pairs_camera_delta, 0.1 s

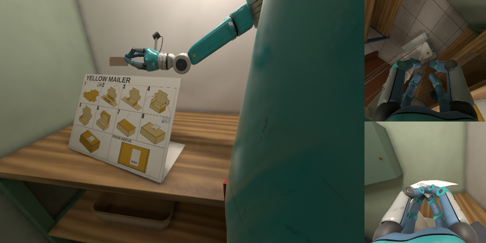R -210 -248 477, -99 -12 6, -2 55 84, 0, tips 0 -6 123, 7 0 122, 0 6 123, -6 0 124. L -322 174 18, 9 95 30, -96 0 28, 27, tips 0 21 123, 20 0 123, 0 -20 123, -20 0 123. Base. Head -60 25. Camera 1152, 0 -90 -43

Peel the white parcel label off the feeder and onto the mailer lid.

R: position x=-17 y=-18 z=-46 rotation rx=-4.5 ry=-5.9 rz=-2.8 thumb thumb_x=+0 thumb_y=+16 thumb_z=-11 index index_x=-19 index_y=+1 index_z=-13 middle middle_x=+0 middle_y=-23 middle_z=-18 ring ring_x=+27 ring_y=+1 ring_z=-20 | L: position x=+0 y=+0 z=+0 grip=+1 thumb thumb_x=+0 thumb_y=+0 thumb_z=+0 index index_x=+0 index_y=+0 index_z=+0 middle middle_x=+0 middle_y=+0 middle_z=+0 ring ring_x=+0 ring_y=+0 ring_z=+0 | base forward=+0 left=+0 turn_left=+0.0
